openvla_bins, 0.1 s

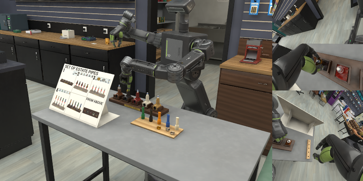R -134 -316 1747, 0 94 34, -83 19 -53, 6, tips 15 32 124, 15 62 125, 7 44 74, -10 40 66, -21 39 59. L -50 -13 1639, 0 94 34, 10 34 -94, 15, tips 15 -25 124, 15 -69 125, 7 -42 72, -10 -42 64, -21 -39 59. Base. Camera 642, 1 -94 -34

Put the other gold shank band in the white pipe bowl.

128 128 128 128 128 128 15 128 128 128 128 128 128 128 128 128 128 128 128 128 128 128 128 117 123 128 128 128 47 128 128 128 129 128 128 128 128 128 128 128 128 128 128 128 128 128 128
